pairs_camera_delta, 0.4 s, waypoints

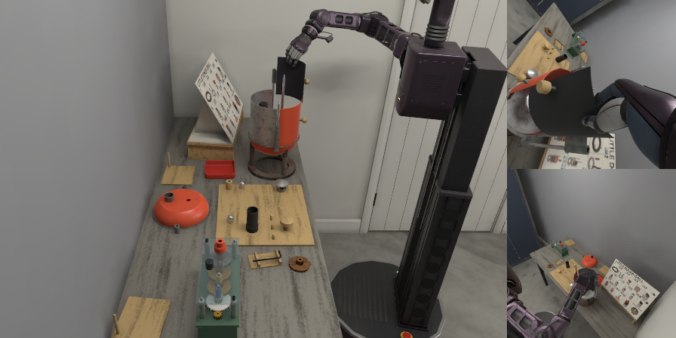R 158 -416 1727, -43 72 54, -37 41 -83, 0, tips 12 34 104, 18 45 105, 3 44 105, -11 43 102, -23 41 91. Base. Camera 983, 3 -85 -52

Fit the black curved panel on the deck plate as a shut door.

position x=-1 y=+8 z=+5 rotation rx=-0.1 ry=+0.0 rz=+0.0 thumb thumb_x=+8 thumb_y=+32 thumb_z=-18 index index_x=-3 index_y=-21 index_z=-12 middle middle_x=+1 middle_y=-8 middle_z=-5 ring ring_x=+1 ring_y=-4 ring_z=-2 little little_x=+1 little_y=+0 little_z=+0 | base forward=+0 left=+0 turn_left=+0.0
